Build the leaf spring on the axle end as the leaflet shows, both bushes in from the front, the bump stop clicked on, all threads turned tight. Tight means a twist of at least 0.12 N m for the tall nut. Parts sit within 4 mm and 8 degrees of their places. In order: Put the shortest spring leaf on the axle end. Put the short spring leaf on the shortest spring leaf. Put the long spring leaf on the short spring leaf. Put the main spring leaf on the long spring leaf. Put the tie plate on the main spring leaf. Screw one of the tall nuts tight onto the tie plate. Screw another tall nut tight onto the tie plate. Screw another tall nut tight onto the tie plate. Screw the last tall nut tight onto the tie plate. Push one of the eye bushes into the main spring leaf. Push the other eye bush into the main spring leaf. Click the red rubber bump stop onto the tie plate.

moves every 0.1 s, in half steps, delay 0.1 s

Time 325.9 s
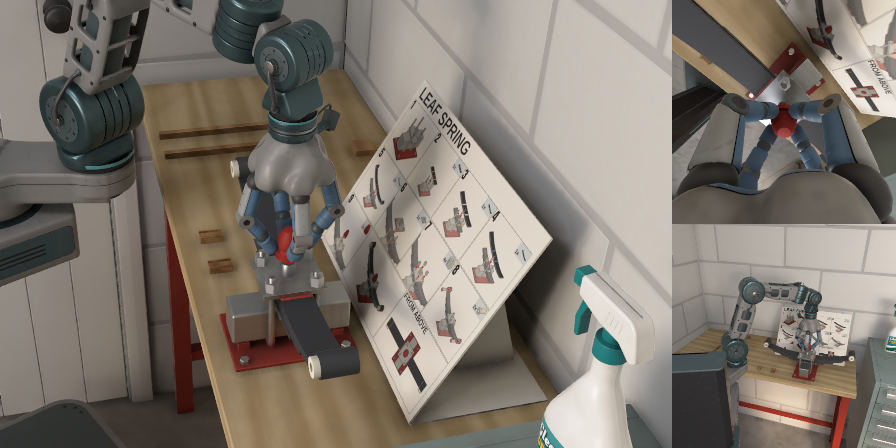C534 R495690518500600500529500404027t500477655i522500656m500524656r476500656e438612561

hold
R499504498
R499510498m499469480
R497514499m499469480
R498514501m499469480
R500514500i472499483m499469480r531499480
R500516500t500517492i472499483m499469480
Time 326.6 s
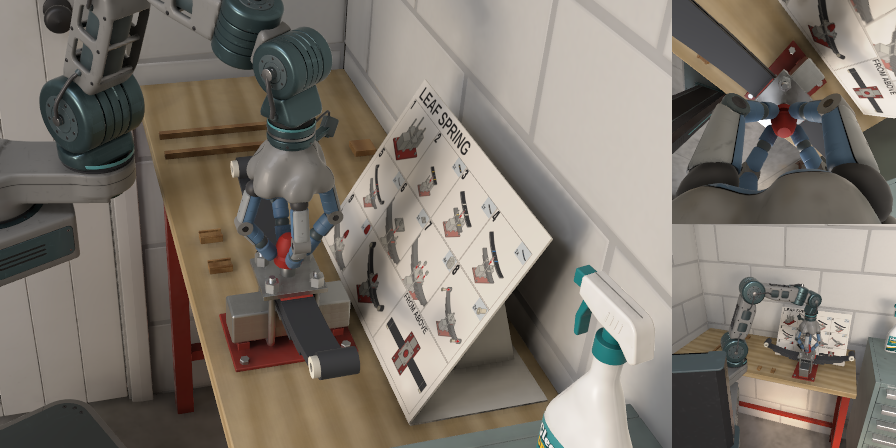C534 R494692518500600500528500404027t500477655i522500656m500524656r476500656e438612561

R500518500i472499483m499469480
R500518500t500518490i470499481m499467478r533499478
R500516500t500517491i472499483m499469480r531499480
R500512500i472499483m499469480r531499480
R500510500i472499483m498469480r531499481
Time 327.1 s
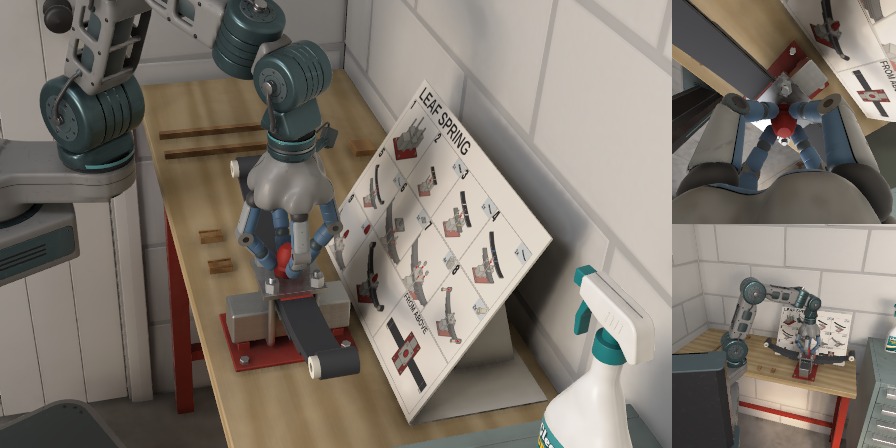C534 R494696518500600500529500404027t500477655i522500656m500524656r476500656e439613560

R500512500t500519490i470499481m499467478r533499478
R500516500t500522488i466499477m499463474r537499474
R500520500t500524486i462499473m499459470r540499470
R500524500t500527483i459500469m500458469r541500469
R500526500
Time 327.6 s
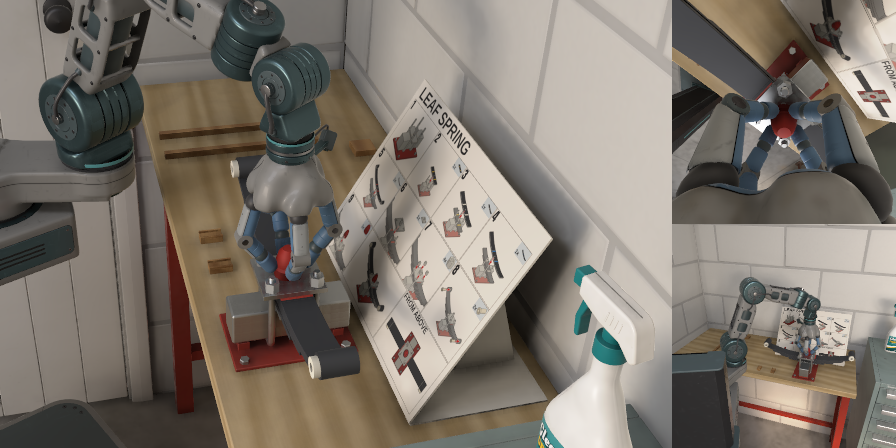C534 R494697518501600499529499404027t500477655i522500655m500523656r476500655e439613560

R499526498501502502500
hold
hold
R501518497
R501510497
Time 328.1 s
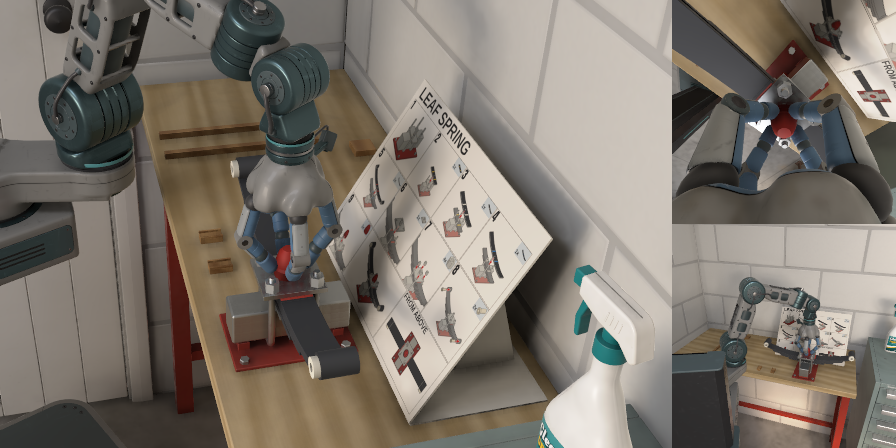C534 R494698518501600499528498404027t500478655i522500655m500523656r476500655e439613561

R501504497
R499498498
R499496498
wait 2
R500500500500500500500
hold
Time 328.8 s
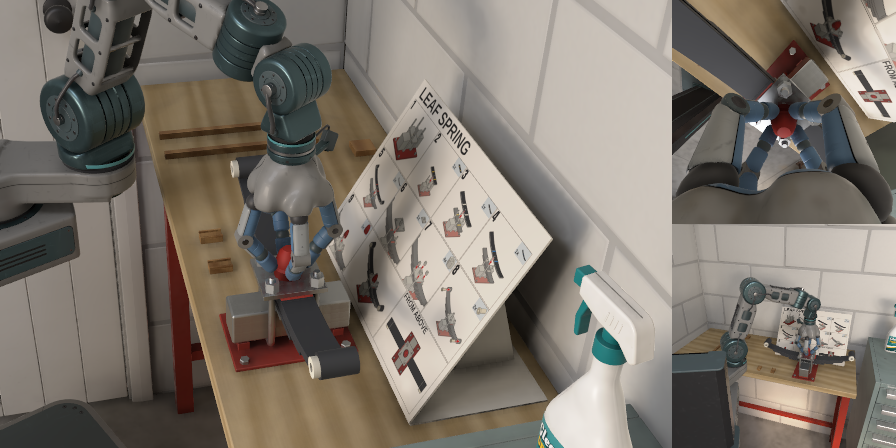C534 R494697518500600499528499404026t500478655i522500655m500523656r476500655e439613560

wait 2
Rt500517491i473500484m500472484r527500484
Rt500503499i495500498m500495498r505500498
Rt500498500i502500500m500502500r498500500
Rt500496500i504500500m500504500r497500500
Rt500494500i507500500m500506500r494500500
Rt500491502i509500501m500508501r492500501
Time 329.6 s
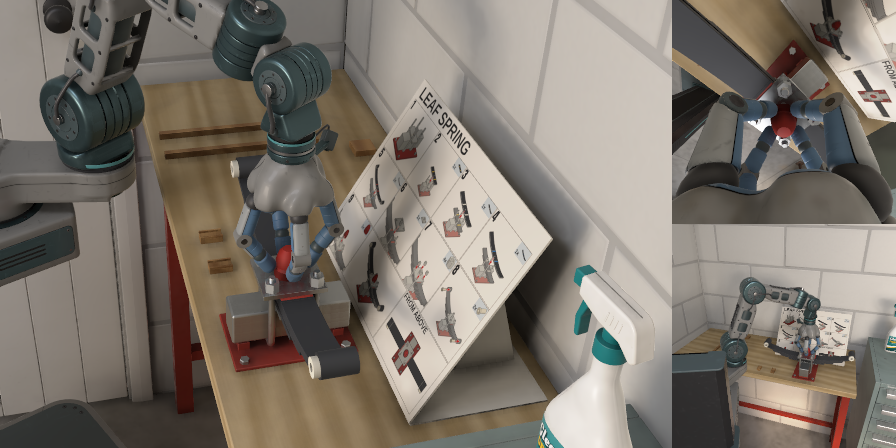C534 R494697518500600499528499404034t500474655i526500656m500527656r473500656e439613561

Rt500493502
hold
Ri502500501r498500501
hold
Rt500499500
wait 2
R500484500
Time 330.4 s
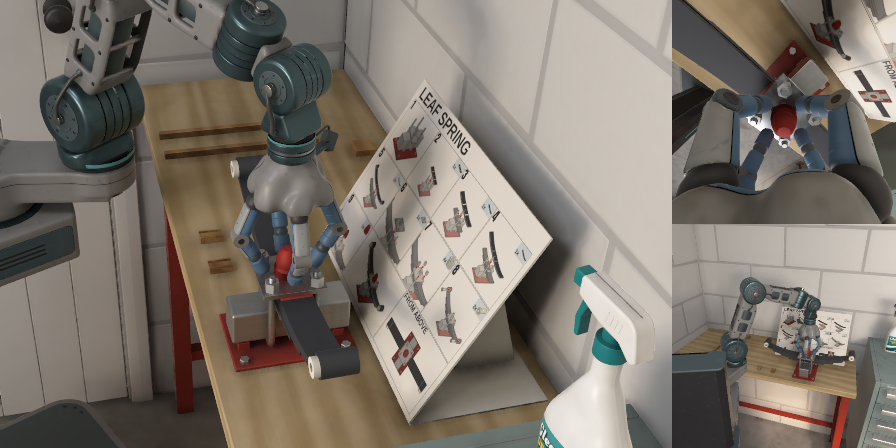C534 R494697518500600499528499404049t500466657i534500657m500534657r465500657e439613560

R499468498t500493500i507500500m500507500r494500500
R499456498t500485500i515500500m500516500r485500500
R500452500499500498500
R497448502491500489500i510500500m500510500
R490446506484500479500
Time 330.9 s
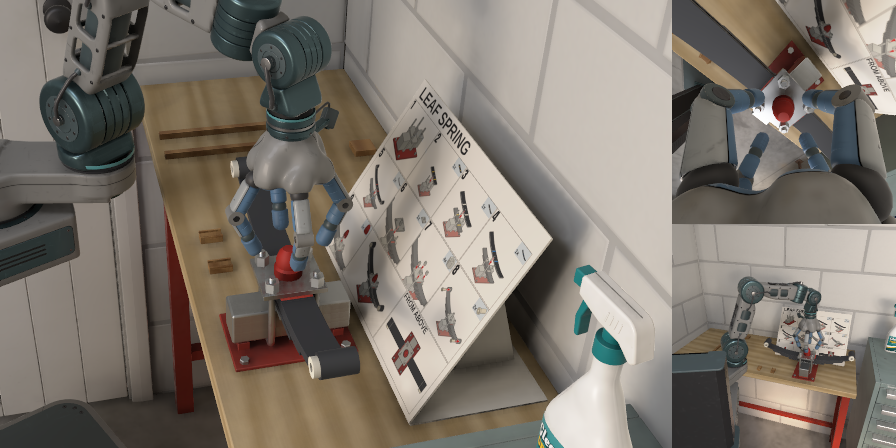C534 R494688518502600498528498404076t500452657i547500658m500547657r453500658e437612561

R483450510479500471500
R476458511475500468500
R468462516475500468500
R459458521478500473500
R448454522
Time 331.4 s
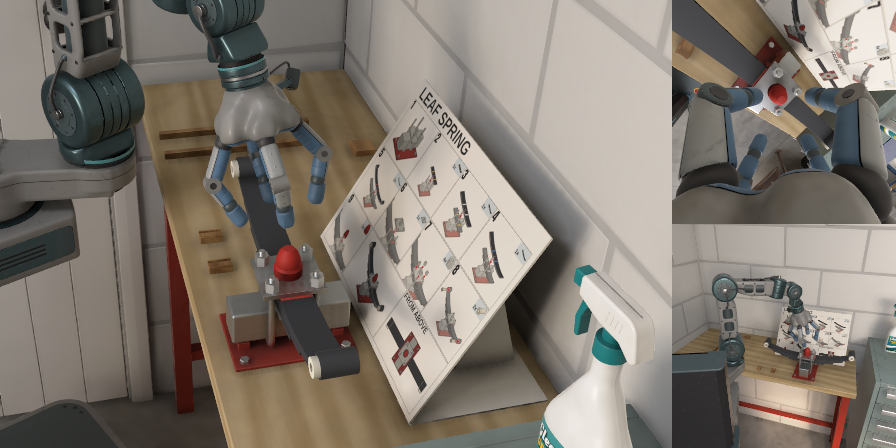C534 R489676520528593478524471407080t500451657i549500658m500549657r450500657e419608579

R447454523496500500500
R449464520
R454472519502500503500
R462480515502502503500
R474488510
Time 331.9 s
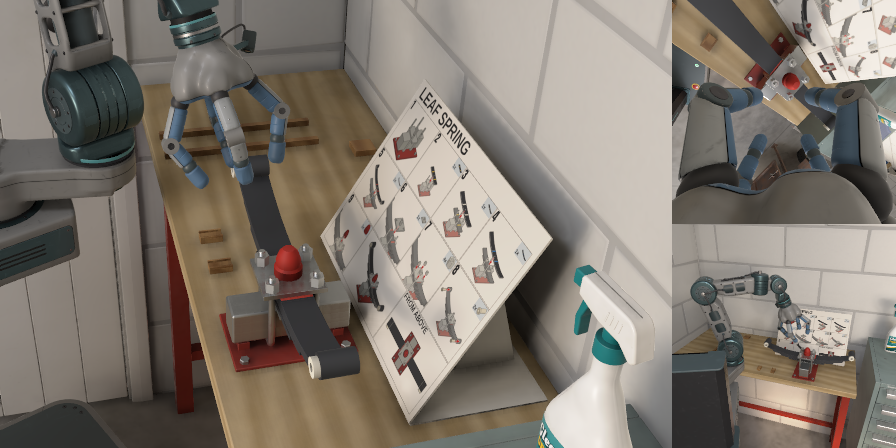C534 R476666526530592475523467408080t500451657i549500658m500549657r450500657e406611593

R486494508
R495498503501500502500
hold
hold
hold
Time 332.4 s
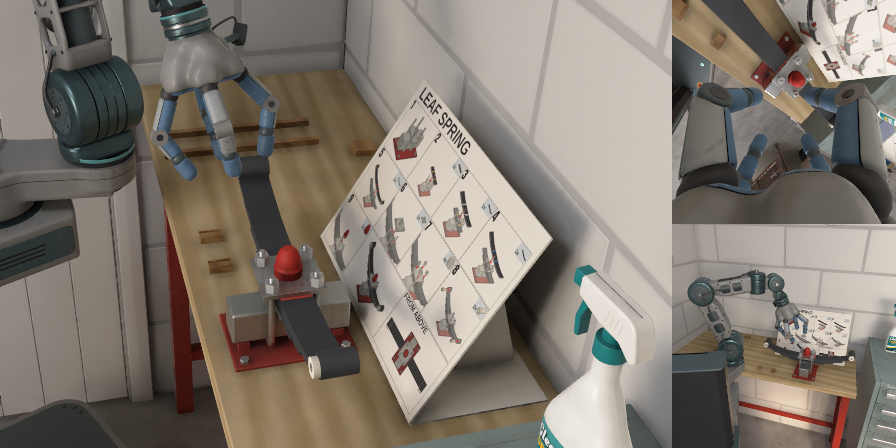C534 R473665527529592475523468408080t500451657i549500658m500549657r450500657e405612595

hold
hold
hold
hold
hold
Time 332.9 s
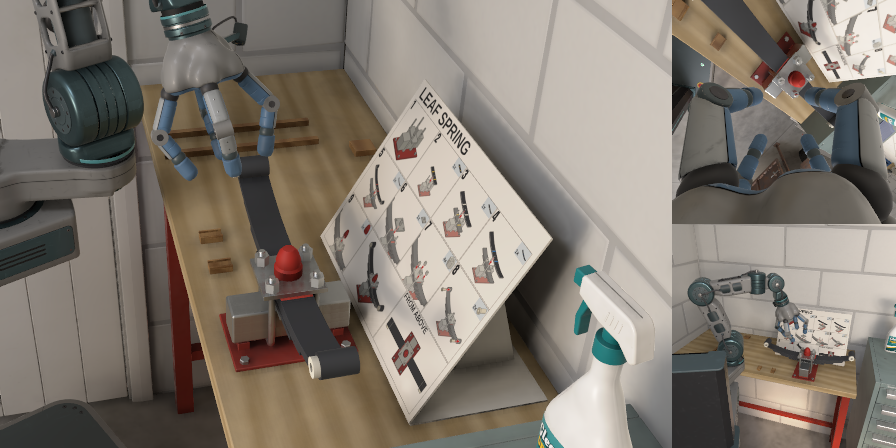C534 R473665527529592475523468408080t500451657i549500658m500549657r450500657e405612595

hold
hold
hold
hold
hold
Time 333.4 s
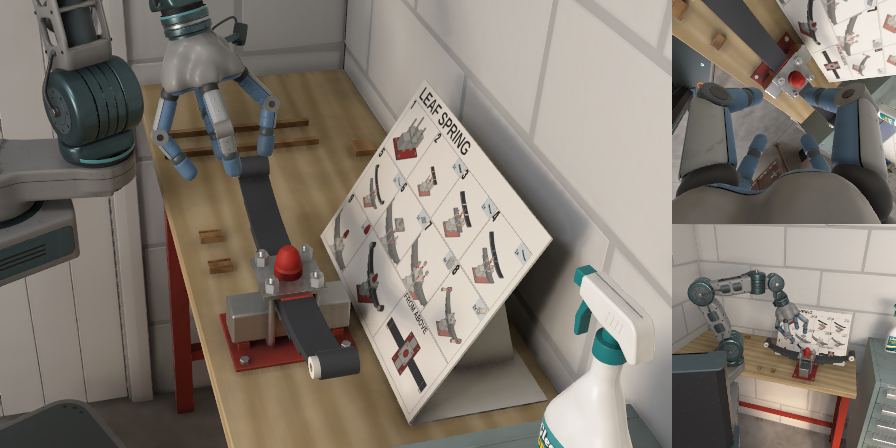C534 R473665527529592475523468408080t500451657i549500658m500549657r450500657e405612595

done
